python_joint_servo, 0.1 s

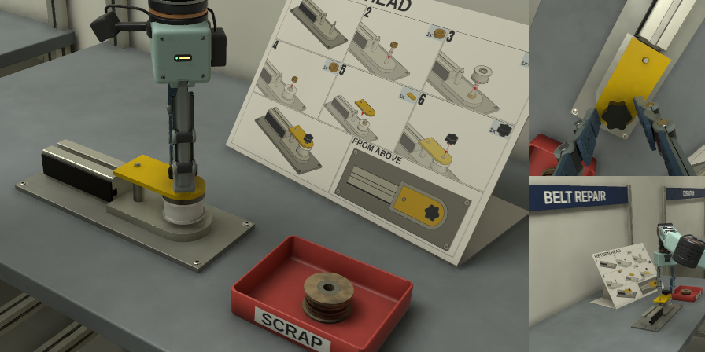R joints 131 -68 79 105 67 94 165, 483 -49 100, 1 0 -100, 69 73 1, 48. Torso joints 286. Camera -69 -547 504, 72 49 -49, 58 -81 5
arm.servo_j([2.278, -1.193, 1.380, 1.829, 1.163, 1.642, 2.879])
arm.gripper.move(0.048)
torso.move(0.286)

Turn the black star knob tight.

arm.servo_j([2.271, -1.140, 1.418, 1.831, 1.124, 1.595, 2.523])
